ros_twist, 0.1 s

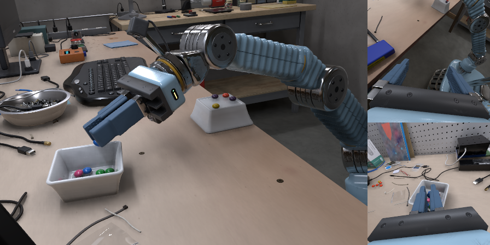R 775 -11 974, 88 31 -37, 33 -94 0, 12. L 392 296 944, 27 -76 -59, -91 -40 9, 94. Camera 789 437 1165, -27 -88 -39, -95 32 -6

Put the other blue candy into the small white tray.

right_twist: {linear: {x: 0.055, y: 0.058, z: -0.055}, angular: {x: -0.01, y: -0.04, z: 0.00}}
right_gripper: {position: 0.010}
left_twist: {linear: {x: 0.000, y: -0.001, z: 0.000}, angular: {x: 0.00, y: 0.00, z: 0.00}}
left_gripper: {position: 0.094}
